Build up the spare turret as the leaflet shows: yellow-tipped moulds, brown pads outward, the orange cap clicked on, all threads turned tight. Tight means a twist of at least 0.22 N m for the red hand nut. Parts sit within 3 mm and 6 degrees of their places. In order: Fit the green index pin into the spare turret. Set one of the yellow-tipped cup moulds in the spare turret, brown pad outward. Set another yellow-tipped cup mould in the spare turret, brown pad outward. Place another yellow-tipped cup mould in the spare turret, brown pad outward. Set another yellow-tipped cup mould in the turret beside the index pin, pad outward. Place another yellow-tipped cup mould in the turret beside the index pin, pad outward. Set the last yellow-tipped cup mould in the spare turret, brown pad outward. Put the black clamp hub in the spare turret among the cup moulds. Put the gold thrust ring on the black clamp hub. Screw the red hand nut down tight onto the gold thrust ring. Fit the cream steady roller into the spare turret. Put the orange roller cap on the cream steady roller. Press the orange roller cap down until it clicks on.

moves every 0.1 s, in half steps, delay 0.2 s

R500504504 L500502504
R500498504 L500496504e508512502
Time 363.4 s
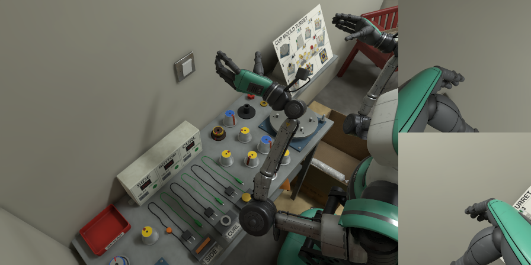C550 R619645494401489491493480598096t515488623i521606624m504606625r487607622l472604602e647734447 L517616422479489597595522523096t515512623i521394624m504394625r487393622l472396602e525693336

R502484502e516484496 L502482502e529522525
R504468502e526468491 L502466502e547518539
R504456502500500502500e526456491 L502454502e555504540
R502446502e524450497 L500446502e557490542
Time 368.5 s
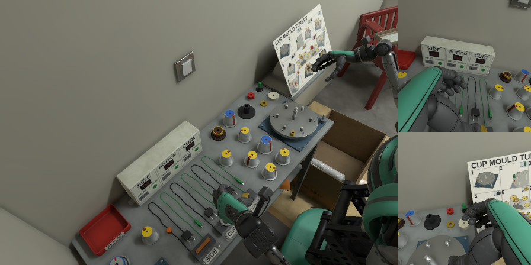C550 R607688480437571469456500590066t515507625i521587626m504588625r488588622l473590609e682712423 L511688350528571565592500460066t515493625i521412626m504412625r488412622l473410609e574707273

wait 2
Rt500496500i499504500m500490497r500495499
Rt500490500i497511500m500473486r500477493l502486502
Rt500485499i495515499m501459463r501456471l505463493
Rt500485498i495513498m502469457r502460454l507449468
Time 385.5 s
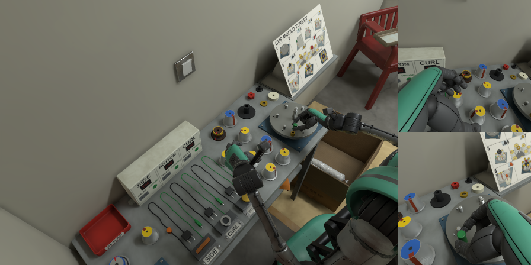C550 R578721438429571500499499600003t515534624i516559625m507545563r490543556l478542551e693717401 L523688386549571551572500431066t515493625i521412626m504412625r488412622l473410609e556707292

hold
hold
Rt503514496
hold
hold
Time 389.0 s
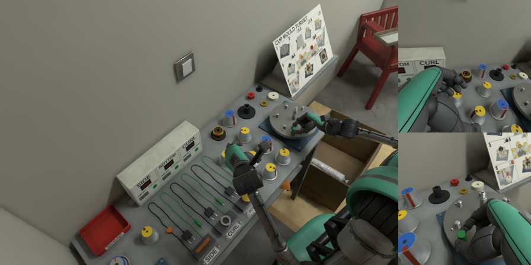C550 R578727437431573502499496600003t516534624i516559625m507545563r490543556l478542551e694717399 L523688386549571551572500431066t515493625i521412626m504412625r488412622l473410609e556707292

Lt500501500i500499500
Lt500505500i501495500m500497500r500507499l500502500
Lt500511500i502488500m501491500r500528490l502519502
R500504504 Lt500516499i502487500m502485500r502545467l506543489
Lt500514498i502488499m502485500r503538452l506547466
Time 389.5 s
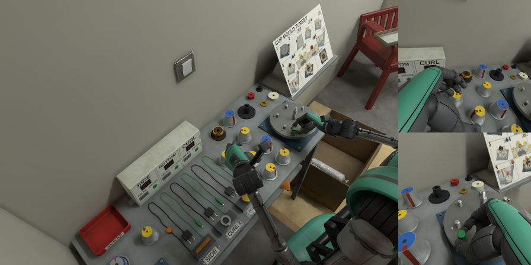C550 R578727437431573502499496600003t516534624i516559625m507545563r490543556l478542551e694717399 L523688386549571551572500431068t515495625i521411626m504412625r488413621l473411609e556707292

Li501493498r502519461l503528453
Ll501508464
Ll500498484
Li500497499m500499500r500500495l501500494
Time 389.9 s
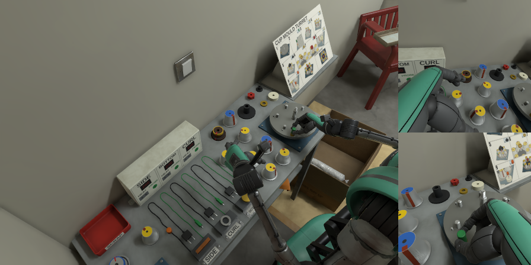C550 R578727437431573502499496600003t516534624i516559625m507545563r490543556l478542551e694717399 L523688386549571551572500431096t515511623i524396625m506395626r490460576l479462578e556707292

Lr500500498l500500498
Rt500511496i502489496 L500502504t500493502i500501500m500502500r500499496l500500498
Rt500504499i501496499 L490504498500496500500t500487502i500507501m500508500
R500502504t500499500i500501500 L476510489500490500500t500484501i500511500m500512500
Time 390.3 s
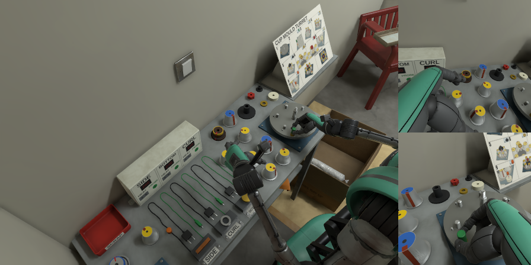C550 R578727437431573502499496600003t516534624i516559625m507545563r490543556l478542551e694717399 L523688386549571551572500431096t515512623i523396625m506394626r490461568l479461560e556707292

Rt500499500i500501500 L455518477500484500500m500512500
R500498504t500498500i500502500 L437524466498478500500t500491499m500512500
R500486502t500498500i500502500e492500504 L421530456498474500500t500496500i501505499m500511500
R502474502t500495500i499505500m500500501r500500501l500500501 L412536451500470500500t500495500i500504500m500505500
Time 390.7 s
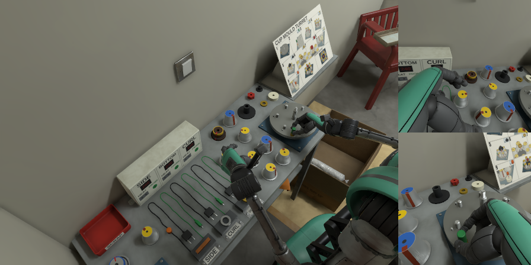C550 R578727437431573502499496600005t516533624i516561625m507545563r490543556l478542551e694717399 L518690383545571554577500436074t515496625i523409627m506405625r490460566l478461559e558708291

R508466508500498500500t499495500i499505500m500498504r500500503l500498504 L408538447500468500500i500505500m500504500
R516468515500494500500t499495500i499504500m500499507r500499503l500499503 L408538447498466500500i500505500
R537472531498490500500m500500505r500498506l500499504 L410538449498464500500t500493500i500503500m500504499r500500499
R558480548498488502500i500501500m500500503r500499504 L410540451500464500500t500499500i500501500m500501500r501500500
